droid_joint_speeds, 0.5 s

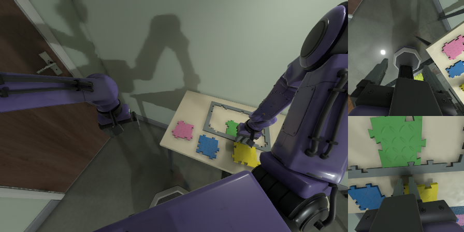R joints 149 17 -41 132 35 -19 -33, 280 -460 48, 0 0 -100, -57 -82 0, 17. L joints 163 3 29 115 4 -61 51, 414 90 227, 0 0 -100, 0 -100 0, 94. Torso joints 710. Base. Camera 120 -23 639, 58 -19 -79, -31 -95 0

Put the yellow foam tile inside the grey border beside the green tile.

[-0.23, 0.14, 0.28, -0.66, -0.43, -0.37, -0.67, 1.00, 0.00, 0.00, 0.00, 0.00, 0.00, 0.00, 0.00, 0.00, -0.001, 0.000, 0.000, 0.000]
